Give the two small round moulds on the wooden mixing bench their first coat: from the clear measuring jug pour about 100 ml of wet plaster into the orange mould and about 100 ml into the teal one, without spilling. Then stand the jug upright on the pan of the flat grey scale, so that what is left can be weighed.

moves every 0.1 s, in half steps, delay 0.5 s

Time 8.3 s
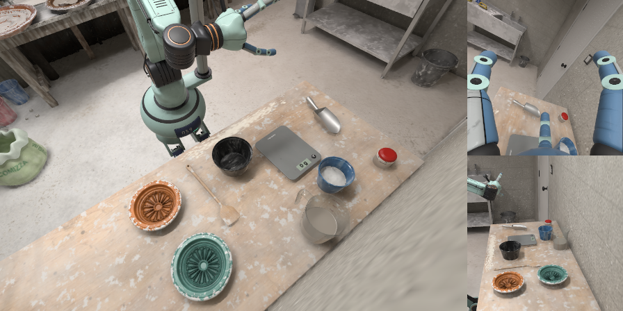C557 R516576410584507553553502415142t500418647i571541647m429541647e423548450

hold
R503504490499502502500
R507512474496504507500
R513522455493508512500
R518530437490512515500
R521538423488514518500
R523544412486518522500
R525546407485518524500
R526546410486518522500
R525548411486518522500
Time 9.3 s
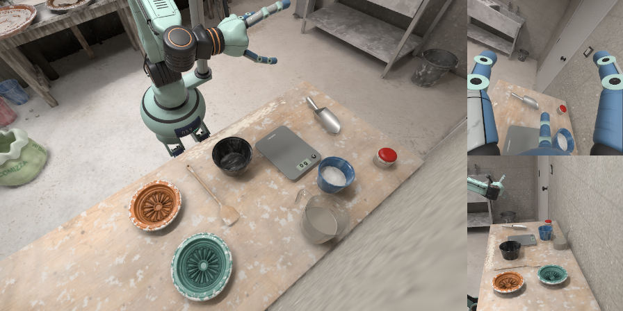C557 R518581401586516548548502413142t500418647i571541647m429541647e425548445

R525550411485520524500
R527550412485520524500
R527552412485518524500
R524552413484518521500
R525554416484518521500
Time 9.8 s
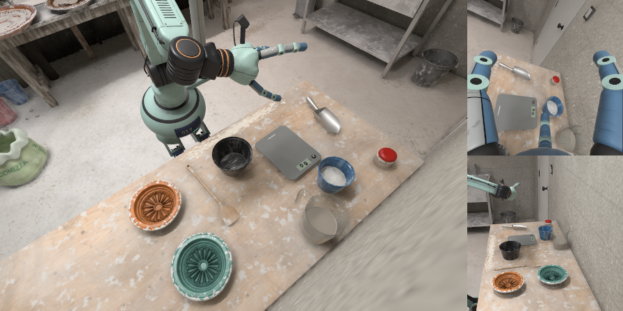C557 R525594376586539532535499406142t500418647i571541647m429541647e432551432

R525556416485520524500
R527560417485520524500
R526560419483518523500
R526562419483518523500
R525564420486518522500
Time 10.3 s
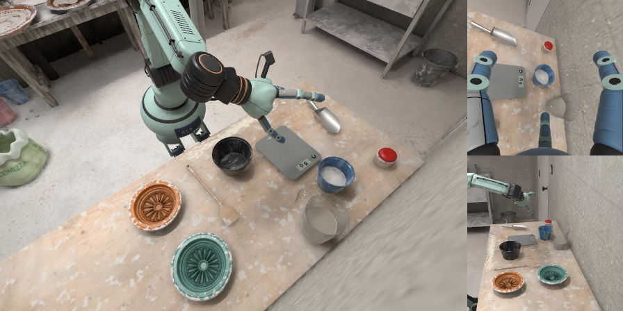C557 R531610351579560512520493402142t500418647i571541647m429541647e440557419

R526568423486518522500
R524566431484518521500
R522560439485516519500
R516546454490512515500
R510534469493510510500
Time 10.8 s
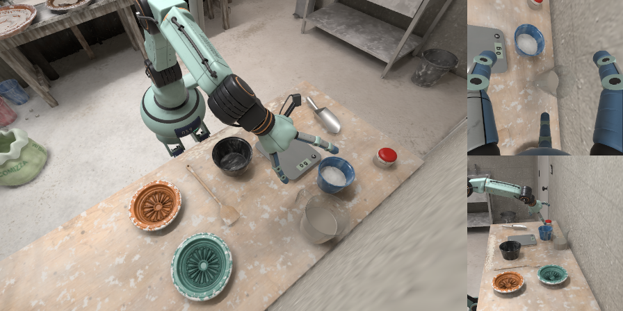C557 R537627328564576492507483402142t500418647i571541647m429541647e450567407

R507520483494506506500
hold
hold
hold
R507512495
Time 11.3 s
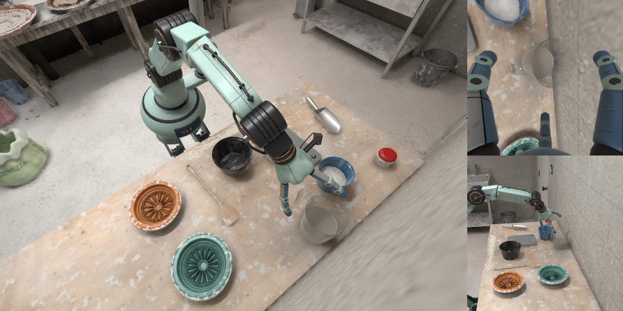C557 R541642313550584477499474403142t500418647i571541647m429541647e459579398

R515528490
R523544483
R531554480
R536564479
R538564480
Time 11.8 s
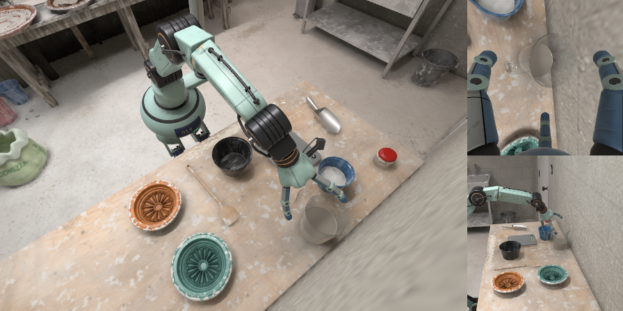C557 R542643312548584475498473404142t500418647i571541647m429541647e460580397

R534556484
R527546487
R521534491
R514524491
R506512497
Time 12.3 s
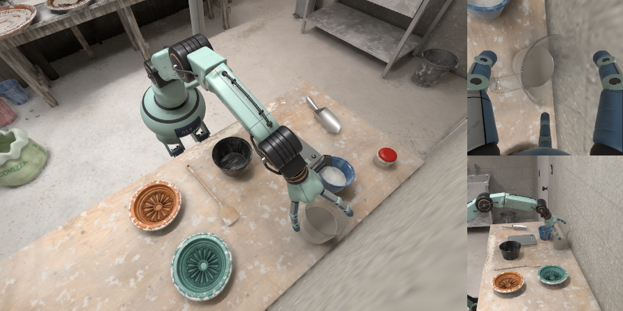C557 R550658307548584476498473404142t500418647i571541647m429541647e467593391

hold
R500500500
hold
Rt500505500i496498500m504498500
hold
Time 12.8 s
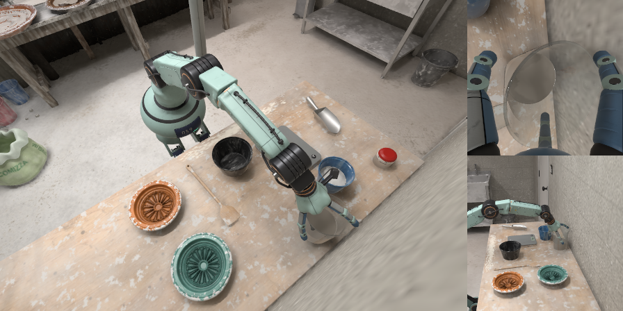C557 R555667304548584475498473404142t500418647i571541647m429541647e471602388

Ri496498500m504498500
Rt500503500i501501500m504498500
Rt500503500m504498500
Rt500503500m503498500
Rt500503500m503498500
Rt500503500m503498500
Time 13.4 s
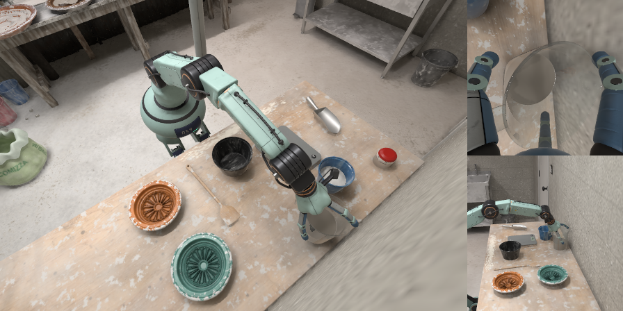C557 R555667304548584475498473404139t500423647i568539646m433539647e471602388

Rm503498500
Rt500502499m503498499
Rm503498499
Rt500502500m499501500
Rt500504502i490494504m509495502
Rt500518503i471483506m527484501
Rt500532501i453473503m544474495
Rt500532498i449472499m548473491
hold
Ri452474499
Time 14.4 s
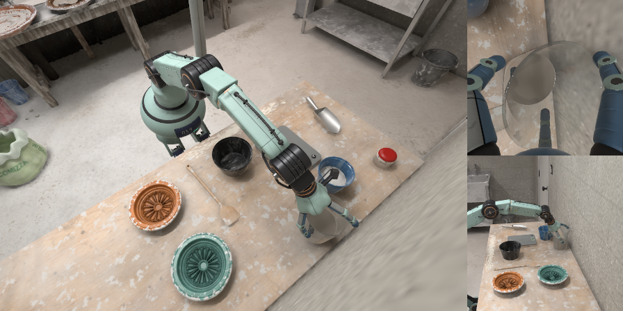C557 R555667304548584475498473404129t500431647i569540647m441534647e471602388

Rt500531498
hold
hold
R495498504501508498500
R491494509499518497500
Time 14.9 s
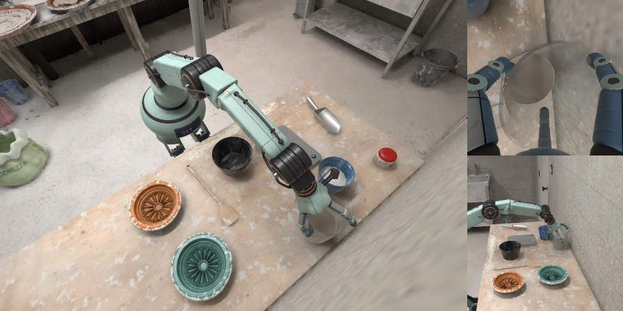C557 R555666304548584475498473404120t500436648i564536648m442531647e471602388

R486490513498526499500
R485488515498532499500t500532498i454476500m549476491
R485488510499534497500
R485488508501534498500
R485486508500536500500i457475500m550478491
R486488509500536500500
R486490509500536500500
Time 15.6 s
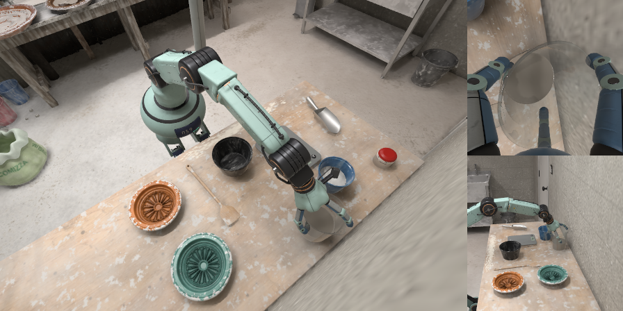C557 R552666306544584468484473405119t500435648i563535648m441530647e470594392

R486496509500536500500
R487496507500536500500
R485496506500534500500
R485496506500534500500
R485498508500536500500
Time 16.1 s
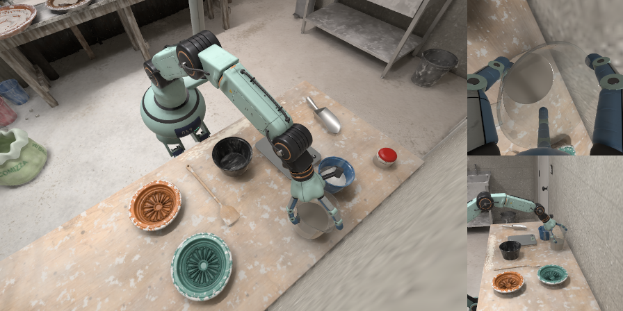C557 R548664307532584456454473415119t500435648i563535648m441530647e471589397

R487500507500536500500
R489502508500532500500
R490506506500524500500
R493506505500516500500
R496506503500510500500
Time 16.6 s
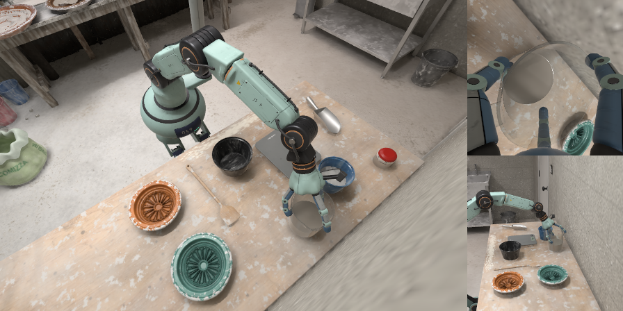C557 R544665308516584448429473435119t500435648i563535648m441530647e474589400

hold
R499504502
hold
R499508502t499524501i465482503m537482497
Rt500508501i488494503m513494501
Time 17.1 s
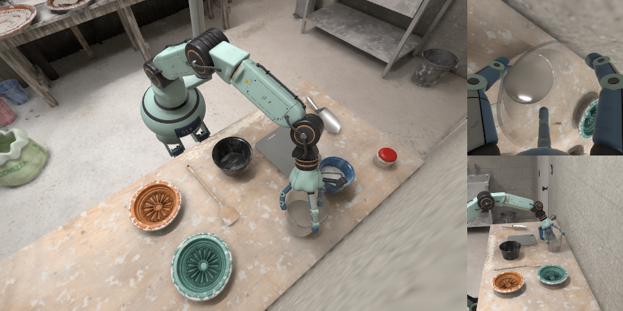C557 R541666309503584445416473453119t500435648i564535648m442531647e476592400

R498506504t500499500i500500501m499500500
R498504504t500497500i502501501m497502500
R500502504t500495500i500501501m495502500
R500500504t500484498i500503500m486509499
R500498504t500483497i500504499m489508499
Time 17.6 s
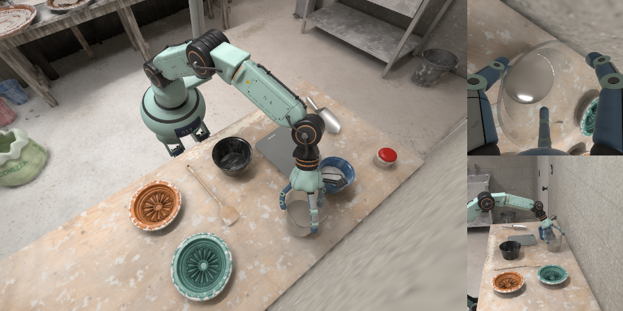C557 R541666309503584445415473454120t500435648i565535648m443531647e476592400

R499496506t500486497i501505499
R499494506t500493497i501504499
R498482512t500498499
R497468519t500501500i500500499
R491450529502498501500t500503501i500499500
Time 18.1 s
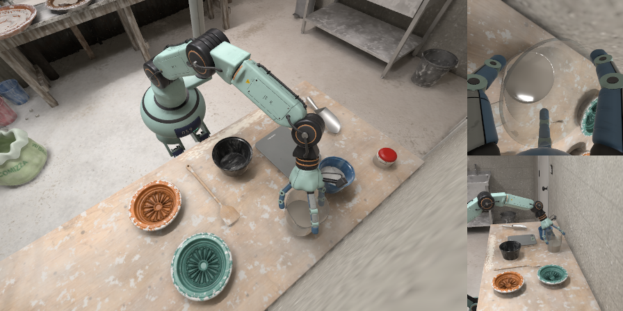C557 R541666310503584445415473454142t500419647i570538647m430539647e476592400

R486440534502494501500t500504502
R485446528500482500500t500504501
R485460519500472500500
R484470512500466500500t500501500
R484478505498464499500
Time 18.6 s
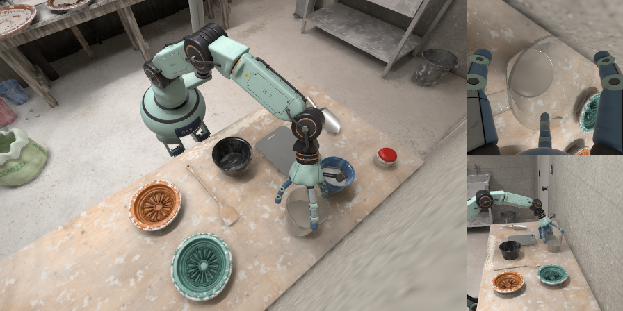C557 R541661313503584445415473454142t500414645i570542646m429541646e474586404

R483482502500464500500
R484486500500464500500
R485488499500464500500
R483490498500464500500
R483490498500464500500
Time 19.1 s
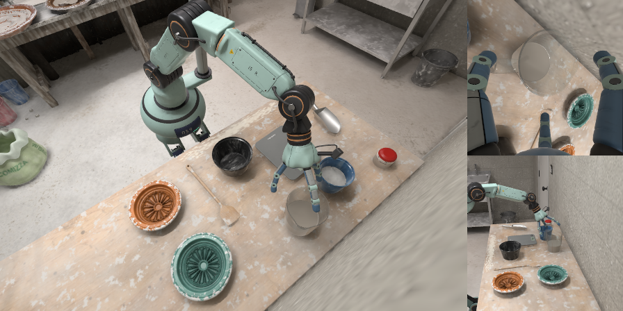C557 R537649319515583447428472436142t500418646i571541647m429541646e464573409

R482492495500464500500
R481494492500464500500
R482496490500464500500
R482496490500466500500
R482498490498464499500
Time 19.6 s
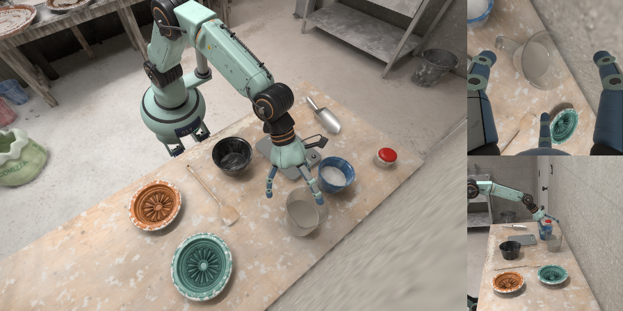C557 R533645319532583455453472416142t500418646i571541647m429541646e456568410

R485500490498466499500
R487500491500472500500
R490500493500480500500
R493500496500488500500
R496500498500494500500
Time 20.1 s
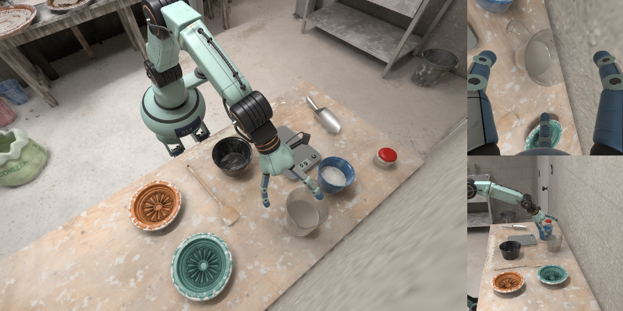C557 R529644318546583467483472406142t500418646i571541647m429541646e452568407

hold
hold
hold
R510512499
R521526495500502500500
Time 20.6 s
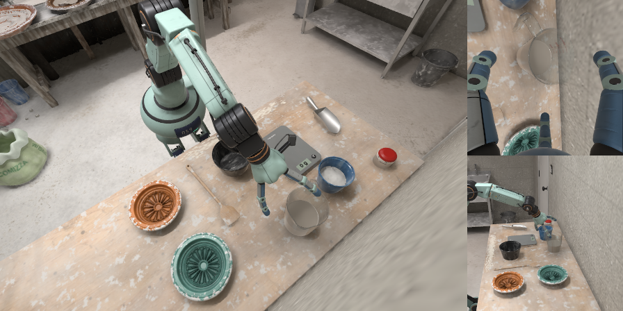C557 R526643316552582476502472404142t500418646i571541647m429541646e450570404

R532542492500504500500
R541552488
R543562484
R542564482
R536558483
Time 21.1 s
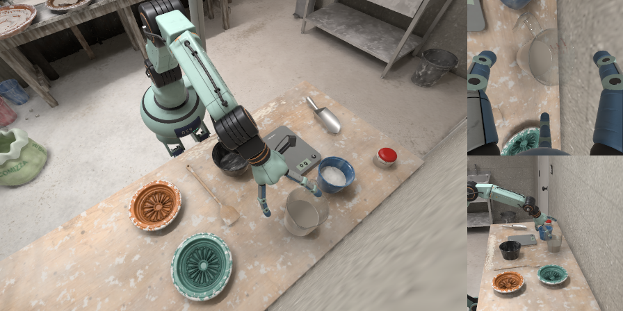C557 R528646316552582477501472404142t500418646i571541647m429541646e452571402

R530546487
R521534491
R515524494
hold
R503502499
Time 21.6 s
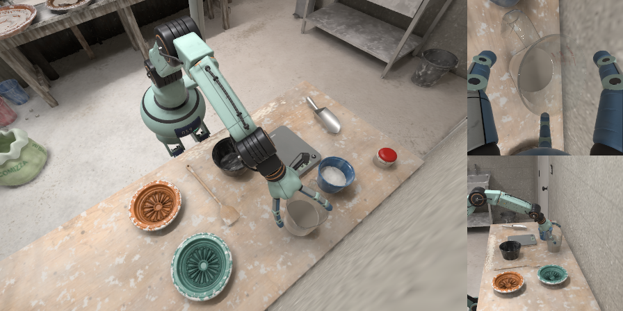C557 R539662312551583476501472404142t500418646i571541647m429541646e460582395

R500500500
hold
Rt500506500i496497500m505497500
hold
Rt500506500i501500500m505498500
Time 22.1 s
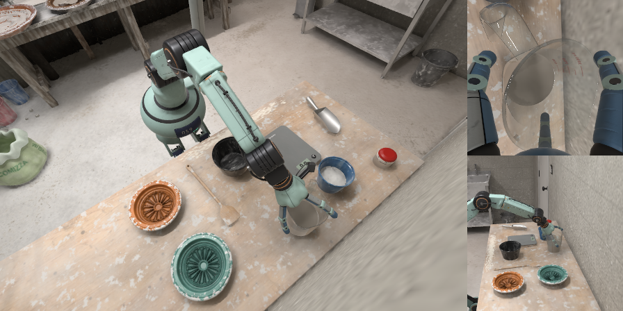C557 R542667310551582476500472404142t500418646i571541647m429541646e463587393

Rt500504500i501501500m505498500
Rt500503500m505498500
Rt500502500m504497500
Rt500502500m504497500
Rt500502500m504497500
Rt500502500m501500500
Rt500502500m499500500
